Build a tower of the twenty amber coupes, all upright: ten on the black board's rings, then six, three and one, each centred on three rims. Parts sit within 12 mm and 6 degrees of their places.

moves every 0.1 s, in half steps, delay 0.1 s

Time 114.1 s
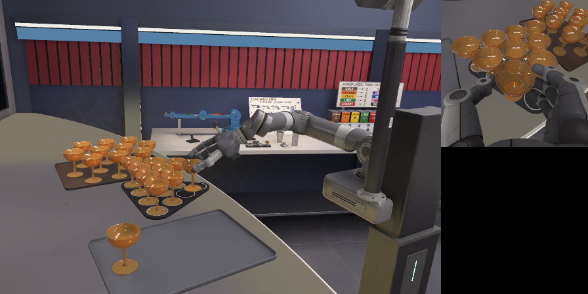C517 R483611565418558498498500600075t500451676i530543678m500550678r470542678e597586646

R492504499t500503500
R478514497501500504500
R473520498
R480522500t500505500m500492499
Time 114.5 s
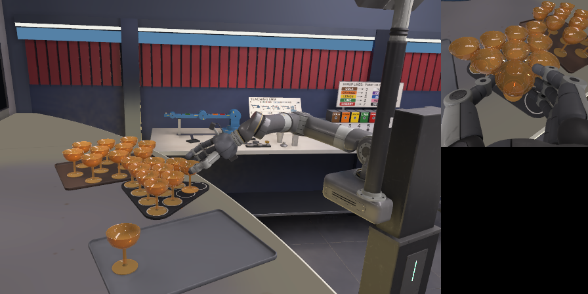C517 R479614565417556498498500600075t500451676i530543678m500549679r470543678e595589644

R490516500t500506499i500499500r500499500
R497512500
R498508501
Rt500505500m500493499
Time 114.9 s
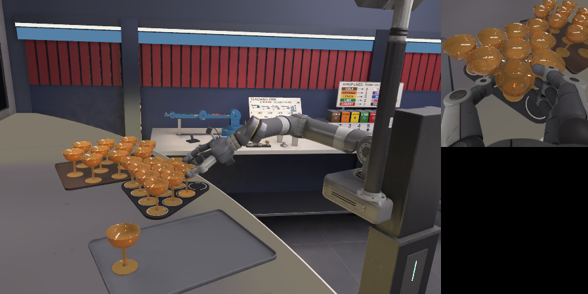C517 R477617565417556498498500600074t500452676i530543678m500549678r470542678e594590644

Rt500504500
Rt500503500i500501500r500501500
Rm500494500
R500502500
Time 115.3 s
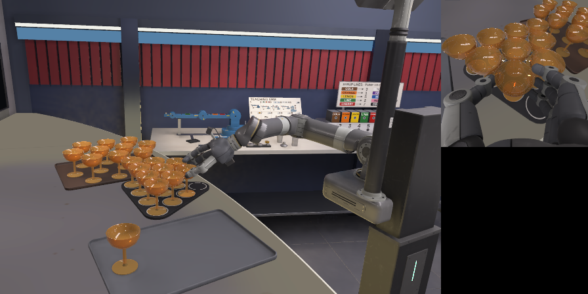C517 R478617565417556498498500600075t500451676i530543678m500549678r470543678e594590644

hold
Rt500505500m500493500
Ri500499500m500492499r500499500
Rt500503500m500496500
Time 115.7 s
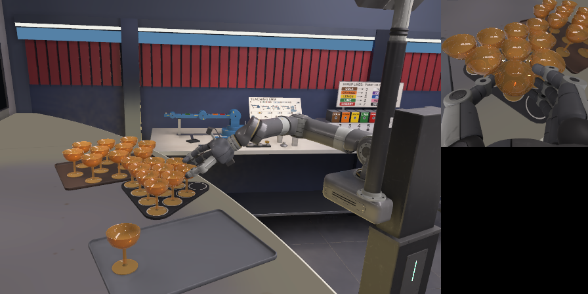C517 R478617565417556498498500600075t500451676i530543678m500549678r470543678e594590644

Rt500499500i500501500m500501500r500501500
Rt500498500i500502500m500502500r500502500
R498500501t500497500i500504500m500503500r500504500
Rt500496500i500505500m500504500r500505500
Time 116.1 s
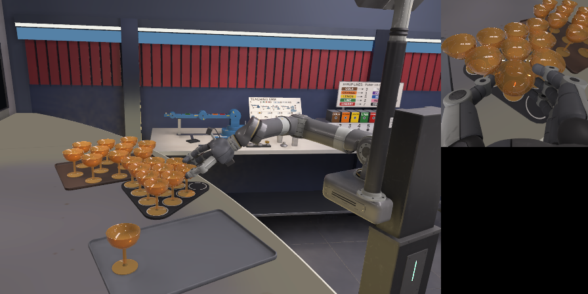C517 R477617565417556498498500600078t500449676i530545678m500551678r470544678e594590644

Rt500493500i500510500m500507500r500510500
R504496499m500503500r500509500
R509494498499500498500t500496500
R519488498500500497500m500499500
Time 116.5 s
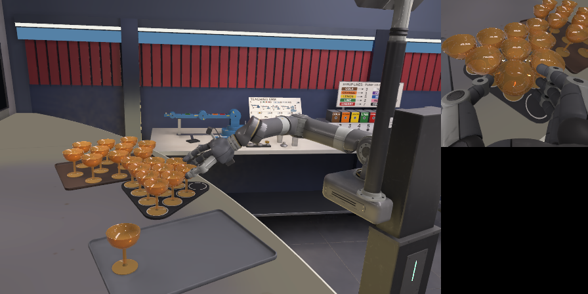C517 R478617565418557498498500600089t500444676i530554678m500556678r470553678e594590644

R531476494
R538460481500498500500e506470501
R538446461499494498500e499464496
R527446439499488498500e485460484
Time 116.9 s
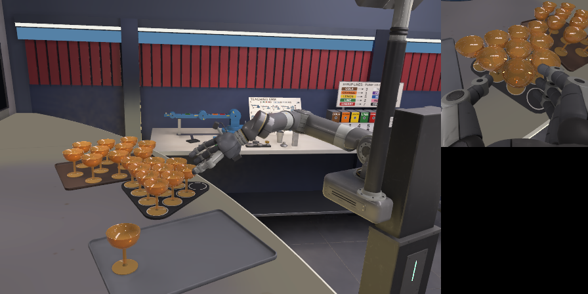C517 R486608560418557496496501600089t500443676i530554678m500555678r470554678e596583645

R510452417500482500500e468468471
R494462404500480500500e454474460
R482476398500478500500e446488453
R475486398500478500500e443502448
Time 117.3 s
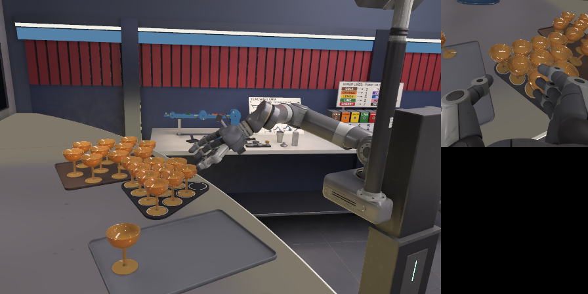C517 R485600540420557485481500598088t500443676i530554678m500555678r470554678e586577636

R471492399500478500500e442508444
R468496399498478501500e445510441
R466500400498480501500e447516440
R465504401498482501500e447516434
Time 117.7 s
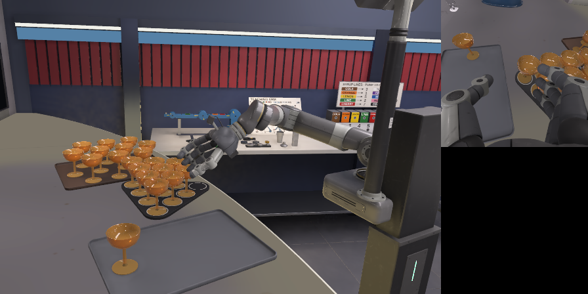C517 R479599517423558472466500594088t500443676i530554678m500555678r470554678e574579623

R464506399498484501500e451516432
R462506401500486503500e453514425
R462506401500488503500e455510418
R462506401498488501500e460512418
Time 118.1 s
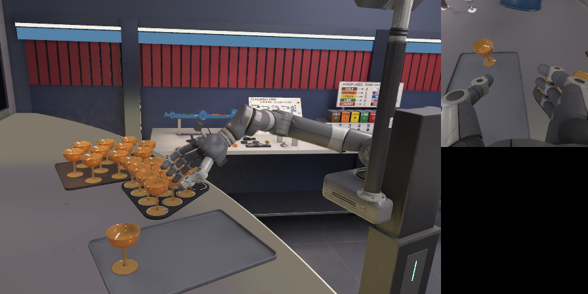C517 R470600494427558464456500590088t500443676i530554678m500555678r470554678e563580606

R462508401498490501500e463510412
R460510402498492501500e468510409
R460510402500494503500e473510405
R462510408500496503500e478510406
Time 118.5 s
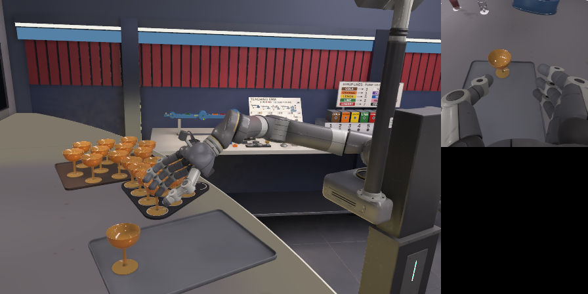C517 R462602472429558459450500587088t500443676i530554678m500555678r470554678e556582585

R466510423e487510420
R472512443498498501500e490512434
R478512464
R484512482
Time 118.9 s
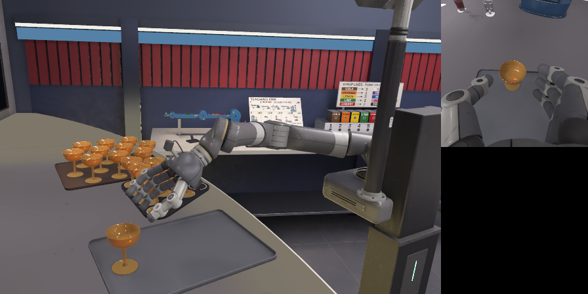C517 R455604458430558458449500586088t500443676i530554678m500555678r470554678e554584570

R494506495
hold
hold
hold
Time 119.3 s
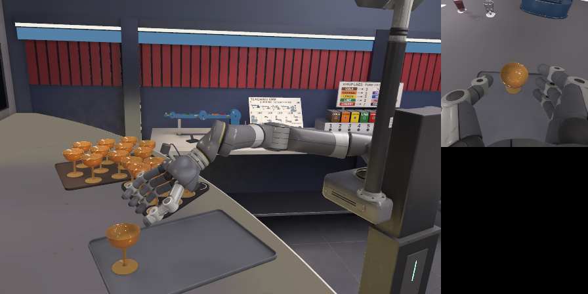C517 R455605457430557458449500586088t500443676i530554678m500555678r470554678e554584569

hold
hold
R483522491t500496500i500504500m500504500r500504500
R467544480
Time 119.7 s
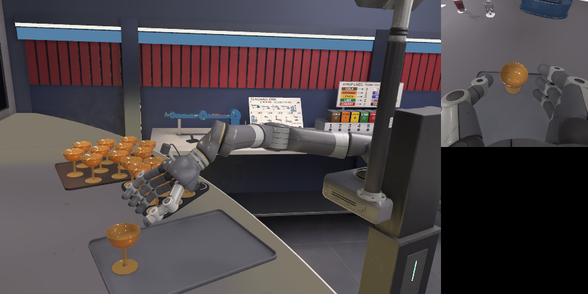C517 R453607456430557458449500586089t500443676i530555678m500555678r470555678e554585567

R461554475501498502500r500504500
R466548478i500502500
R477534487
R487520490
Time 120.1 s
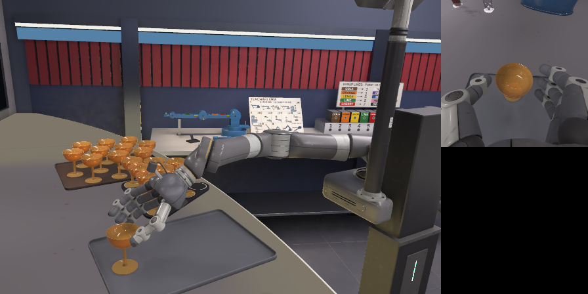C517 R446617452430558458448500585095t500440676i530558678m500559678r470558678e554589559

R495508496
hold
hold
R500500500
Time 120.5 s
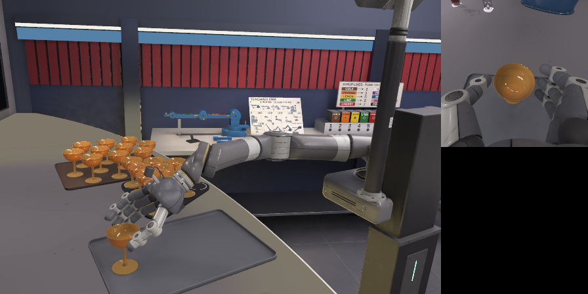C517 R445618451430557458448500585096t500440676i530558678m500559678r470558678e554590558

hold
hold
hold
Rt500509500i500492500m500492500r500491500
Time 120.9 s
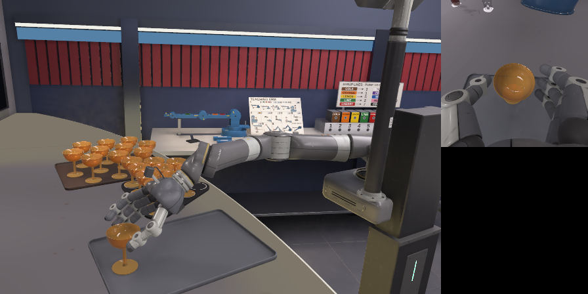C517 R445618451430557458448500585096t500440676i530558678m500559678r470558678e554590558

Rt500511500i500489500m500489500r500489500
Rt500501500i500499500m500501500r500499500
Rt500504500i500499500m500499500r500499500
Rt500508499i500497500m500497500r500496500
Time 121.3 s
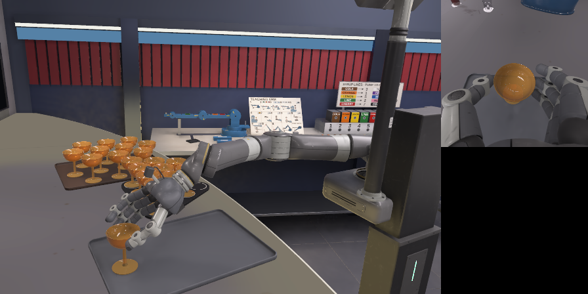C517 R445618451430557458448500585086t500445676i530553678m500554679r470553678e554590558

Rt500514499i500492500m500492500r500492500
Rm500493500r500493500
Rt500511499i500493500m500490499r500493500
Ri500495500m500488499
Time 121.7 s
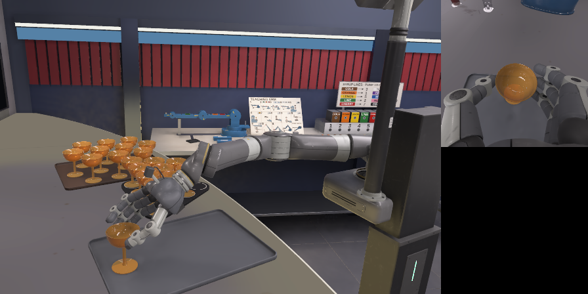C517 R445618451430557458448500585078t500453676i530545678m500553679r470545678e554590558

Rt500507499m500490499r500497500
Rt500504500i500500499m500491500r500501500
Rt500503500i500502500m500492500
Rt500502500r500502500
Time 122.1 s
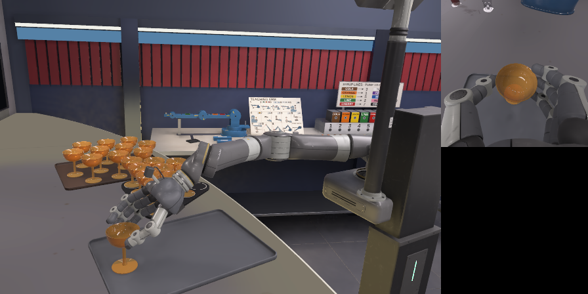C517 R445618451430557458448500585078t500452676i530543678m500553679r470543678e554590558

Rt500502499i500502500m500493499r500502500
R503496500t500501499i500502500
R503490500499500498500
R509480508t500502500m500495500r500501500
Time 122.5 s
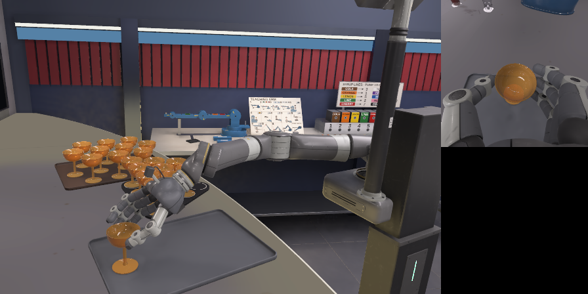C517 R445617451430557457448500585079t500450676i530545678m500552678r470545678e554589558

R520472520t500504500m500495500
R531468537500502500500t500505500i500499500m500494500
R543470553t500507500r500499500e502484572
R554476567500502500500m500493500e506490591
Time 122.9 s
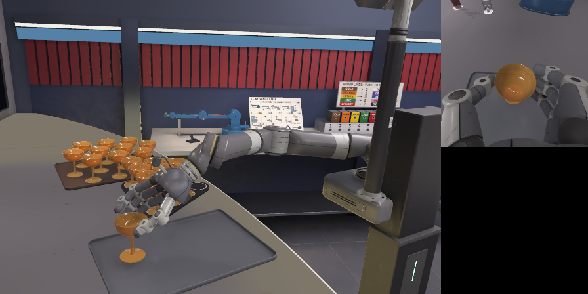C517 R452611459429557458449500586078t500450676i530545678m500552678r470545678e554586570

R556480580500504500500t500505500m500494500e511492597
R555484586500504497500t500504500e517490595
R554490587500504497500t500503500i500501500m500494500r500501500e522488591
R551492590502504499500t500502500e529490594
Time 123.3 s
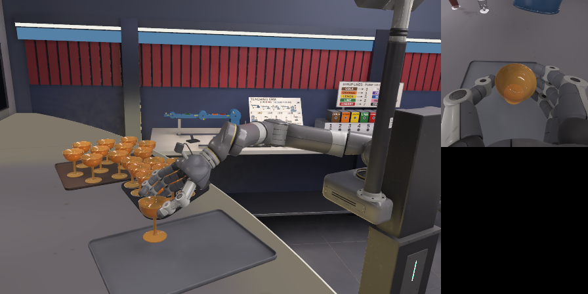C517 R464608477428557460452500588078t500451676i530545678m500552678r470544678e557584592

R548492592502504499500m500495500e532490589
R548494592500506497500e536492583
R545494592500506497500t500503500m500494500e543494586
R542494594500506497500t500504499e546492580
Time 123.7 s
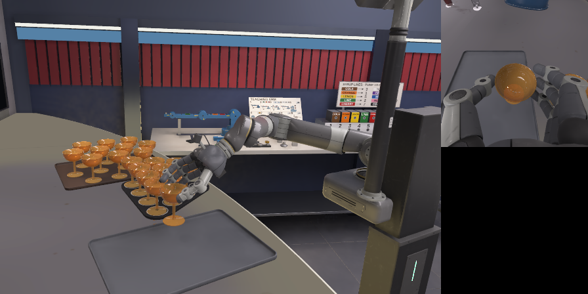C517 R474606497426557463456500590079t500450676i530545678m500552678r470545678e566583612

R541494597502506499500t500505499i500499500m500493499r500499500e551498580
R540496595502506499500e554496574
R538496597502506499500m500494500e560500575
R537496598500506497500t500504500e563500570
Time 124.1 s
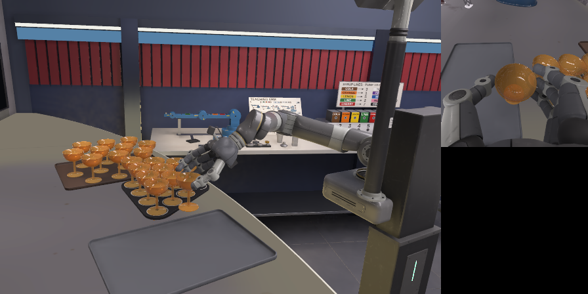C517 R483605519425557467460500592078t500451676i530545678m500552678r470544678e578583629

R537496598499506498500t500503500i500501500r500501500e569500568
R534498597500506500500t500502500m500495500e571506564
R532498599502506499500e573510560
R531500600502506499500e577512555
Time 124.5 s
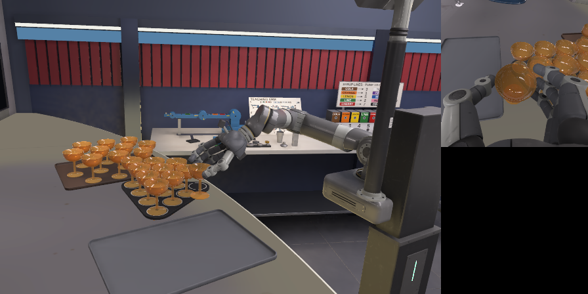C517 R491605540423557471464500593079t500450676i530545678m500552678r470545678e594585644

R528500599499506498500t500504500m500494500e579518551
R524500600499506498500t500505500i500499500m500493500e581518547
R520504603502506499500r500499500e576520537
R514506600502506499500e573526533
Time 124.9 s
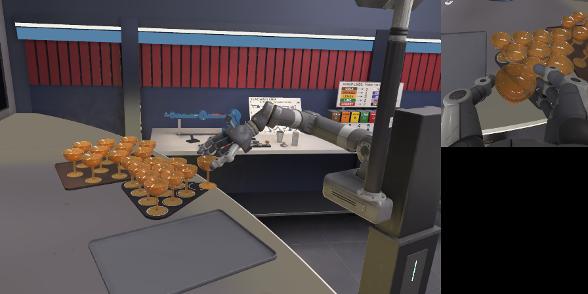C517 R497605563422557474469500595078t500451676i530545678m500552678r470545678e612590654

R504508600500506500500m500494500e565528526
R490514593t500504500e551534517
R480520576500504500500t500503500i500501500r500501500e529532508
R473520551t500502500m500495500e508520501
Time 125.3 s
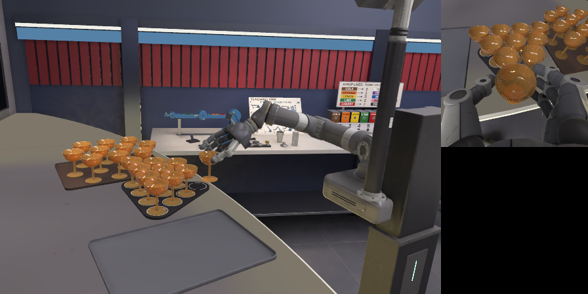C517 R495608583421557477472500596078t500451676i530545678m500552678r470544678e623597658

R474518525502502499500e493516498
R483514511e489510496
R492508503500502500500t500505499m500493499r500499500e497506500
Ri500499500
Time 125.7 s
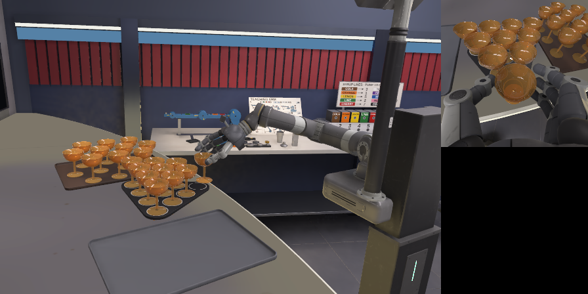C517 R491611587421558478473500596078t500450676i530545678m500552678r470545678e622600658

R502498499
Rm500494500
Rt500504500
Rt500503500i500501500m500495500r500501500
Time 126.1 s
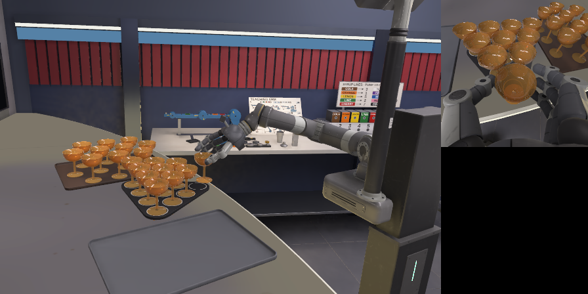C517 R491611587421557478473500596078t500451676i530545678m500552678r470544678e622599658

Rt500502500
hold
R492506496
R477514490t500504500m500493500
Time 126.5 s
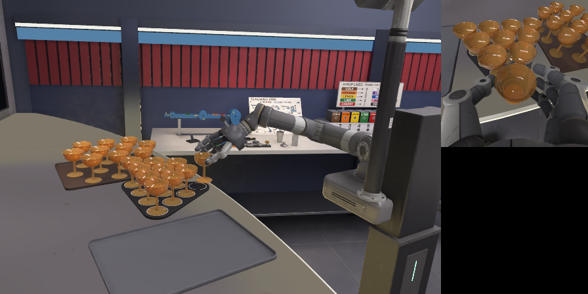C517 R490612586421557478473500596079t500450676i530545678m500552678r470545678e621599657

R472520486
R478522491500498500500i500499500r500499500
R490518497
R497512500500500500500t500505500
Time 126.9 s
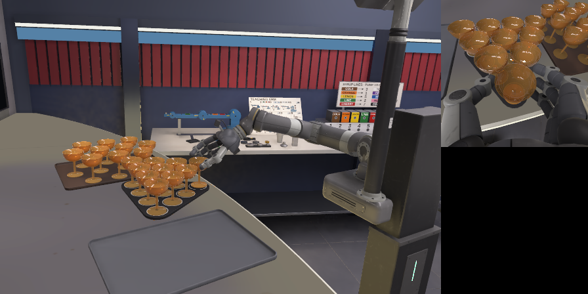C517 R486616584422558477472500596078t500450676i530545678m500552678r470545678e617601656

R499508498m500494500
hold
Rt500504500
Rt500503500i500501500m500495500r500501500
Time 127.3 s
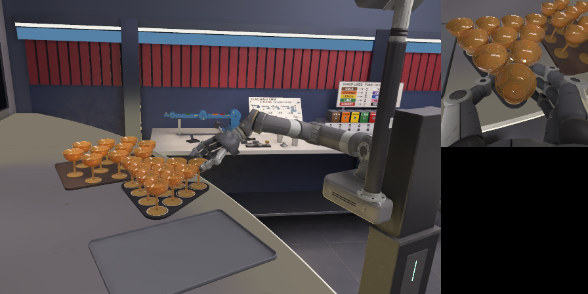C517 R486617584422558477472500596078t500451676i530545678m500552678r470544678e617602656

hold
hold
Rt500501500m500498500
Rt500501500i500499500m500499500r500499500
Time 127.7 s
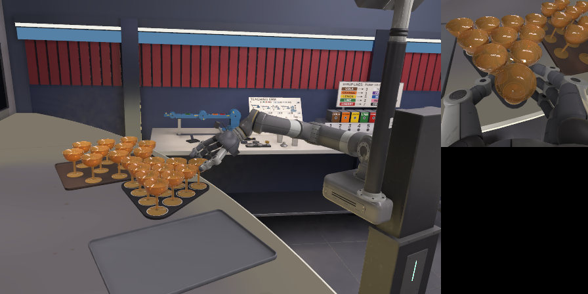C517 R486617584422558477472500596078t500450676i530545678m500552678r470545678e617602656

Rt500498500i500501500m500502500r500501500
Rt500497500i500503500m500503500r500503500
Rt500496500i500505500m500504500r500505500
R501498502t500492500i500511500m500508500r500511500
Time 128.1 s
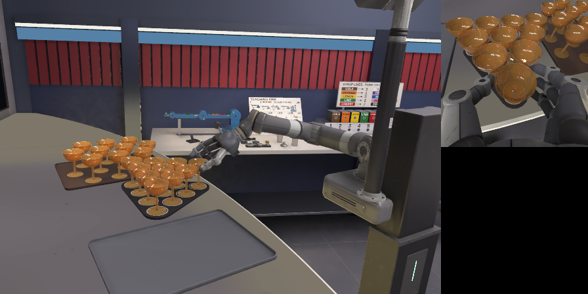C517 R485617584422558477472500596083t500448676i530547678m500555678r470547678e617602656

R506496501t500491500i500511500r500511500
R512494503m500503500r500509500
R523488507m500499500
R538478511e534490512
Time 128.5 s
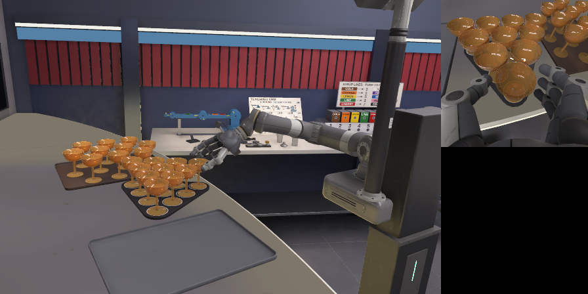C517 R488616585422558477472500596097t500440676i530558678m500560678r470558678e620600657

R554468514e547486515
R563460517500502500500e555478516
R567448515
R566436510500504500500
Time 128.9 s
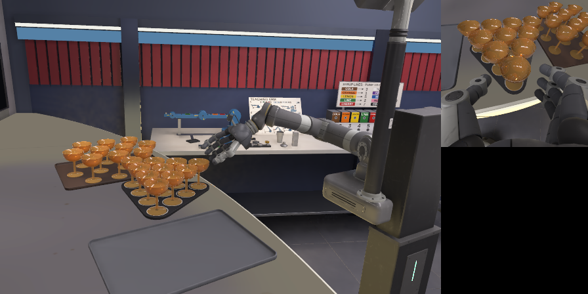C517 R501607588421557478474500596096t500439676i530558678m500559678r470558678e632596660

R558426506500508500500e544434504
R550422502500508497500e537430502
R540428500500508497500e528430497
R532440499500508500500e520442493
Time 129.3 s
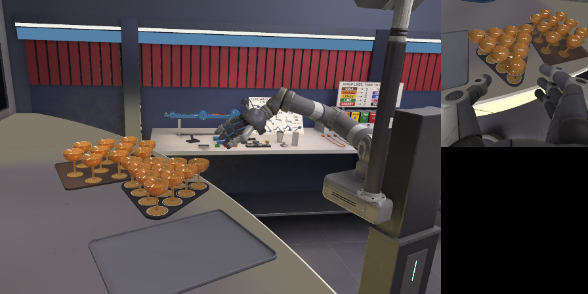C517 R513591589420558483480500598096t500439676i530558678m500559678r470558678e641581661

R515468496500506500500
R500496497500504500500
R494506499
hold
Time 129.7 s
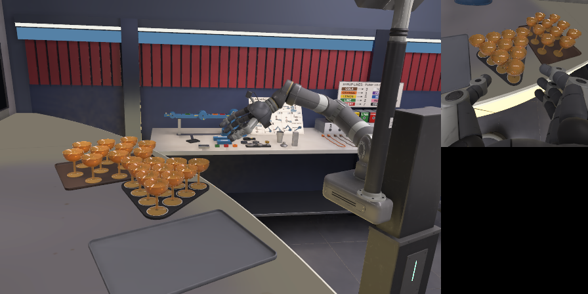C517 R514587589419557486483500599096t500439676i530558678m500559678r470558678e642576660

R502500499
hold
hold
hold
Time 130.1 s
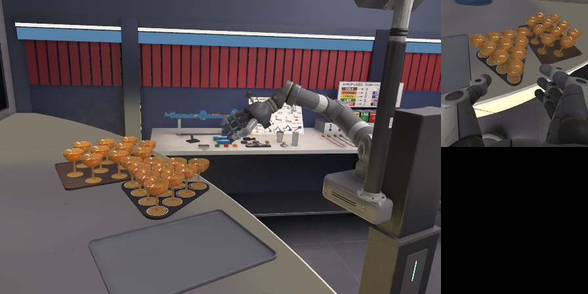C517 R514587589419557486483500599096t500439676i530558678m500559678r470558678e642576660

hold
B504500501
B511500502
B519500503
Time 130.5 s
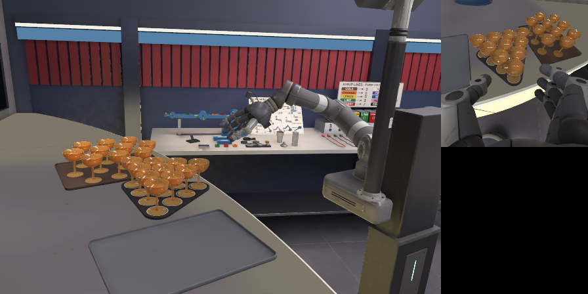C517 R514587590419557486483500599096t500439676i530558678m500559678r470558678e640576662

B527500504
R498500501 B535500505
B541500506
B547500508
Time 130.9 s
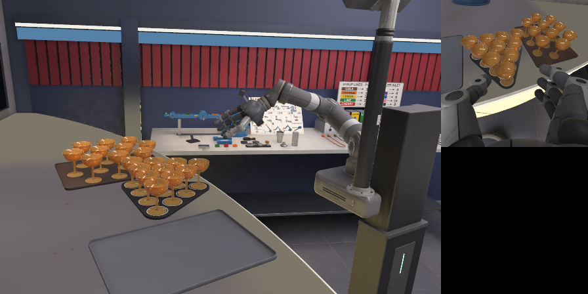C517 R506587601419557485482500598096t500439676i530558678m500559678r470558678e632576675

B553501509
B558501510
B562500508
B566500508
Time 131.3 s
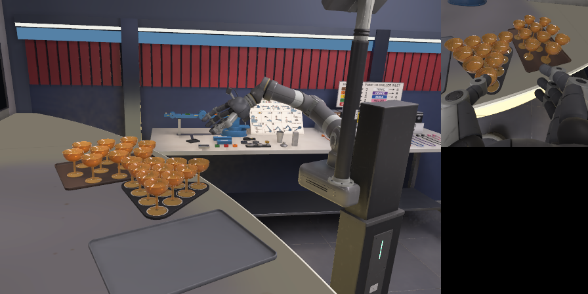C517 R493587619420557483479500598096t500439676i530558678m500559678r470558678e617576697

B568501511
B569501512
B569501510
B569501510
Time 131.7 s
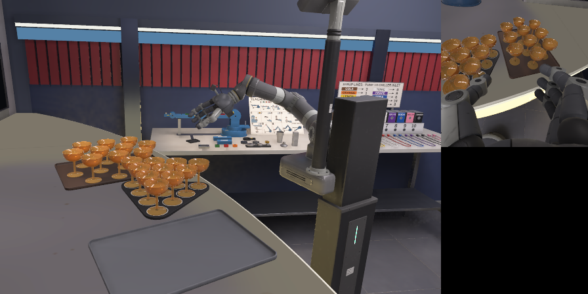C517 R476587641421557480475500597096t500439676i530558678m500559678r470558678e597576722

B568501510
B566501509
B563501509
B559501508
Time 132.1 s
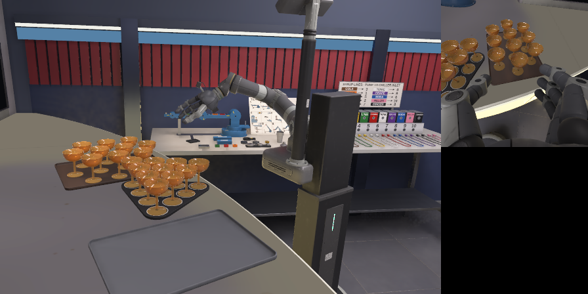C517 R459587661421557477472500596096t500439676i530558678m500559678r470558678e578576746

B554500507
B548500506
B542500507
B535500506
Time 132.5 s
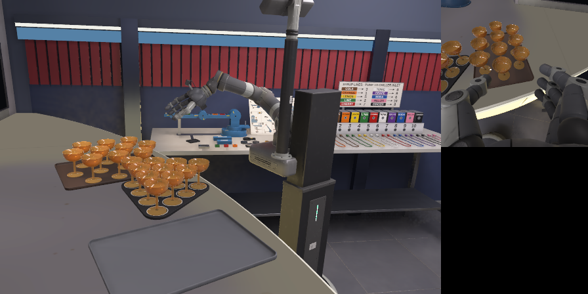C517 R446587676422557476470500595096t500439676i530558678m500559678r470558678e563576763

B528500505
B521500504
B513500502
B505500502
